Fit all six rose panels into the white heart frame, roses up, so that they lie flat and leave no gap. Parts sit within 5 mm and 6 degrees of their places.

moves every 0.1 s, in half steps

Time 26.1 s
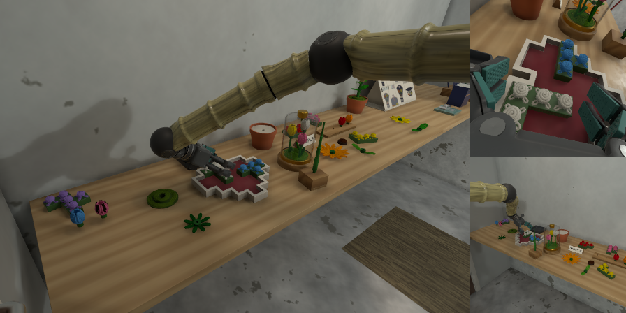C529 R489622455566556550560500420106e553526414

R503476503
R514462521
R530458542500502500500
R545462566500504500500
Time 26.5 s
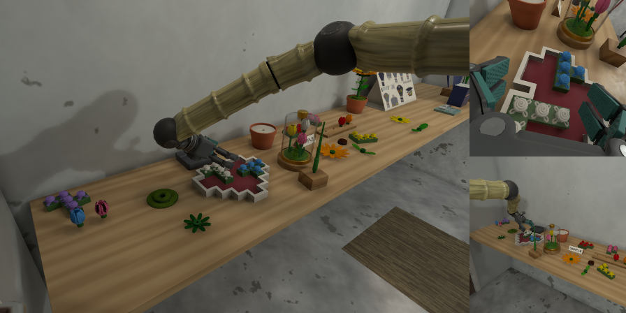C529 R493614460566556549560500420106e557520418

R556472582500506500500
R560478589500506500500
R560482589500506500500
R561486587500506500500
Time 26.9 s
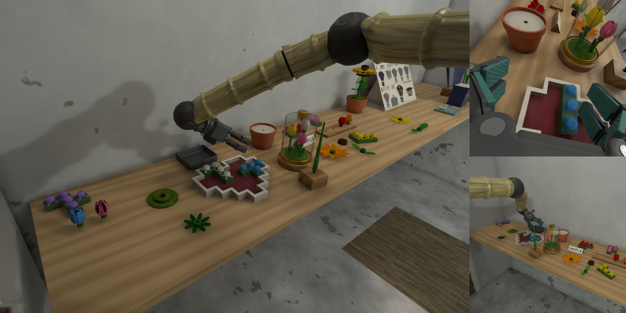C529 R505609478568556546556500417106e566516425

R562488589500506500497
R562490589500506500500
R562490589502504499500
R563490586502504499500
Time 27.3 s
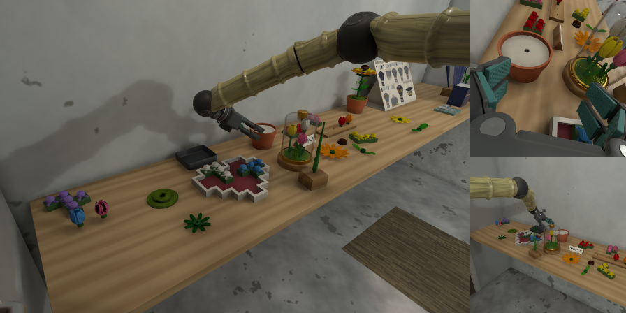C529 R519607498571556543552500415103e574516429

R564490584500506500500
R570492582500506500500
R575494577500504500496
R582496571501504502500
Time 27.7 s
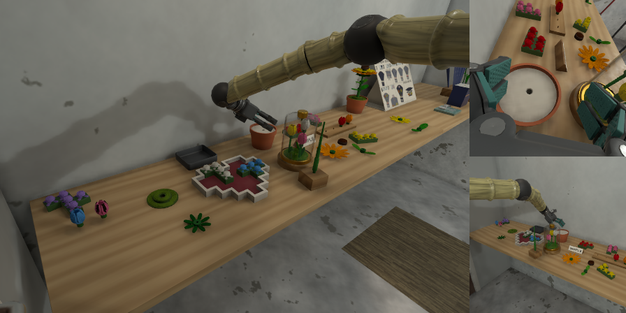C529 R534606516573556540548499413102e580518432

R588496563502504501495
R593498553502506499500
R597498544500508500500
R602500532500508500500
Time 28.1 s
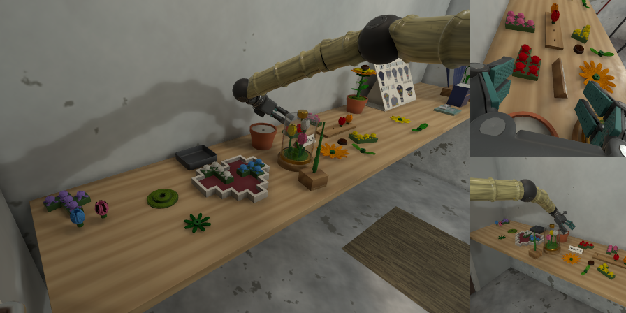C529 R554605528574556536544500410098e592517437

R606500523500508500500
R608502516500508500500
R609500514501508502500
R608500510501508502500
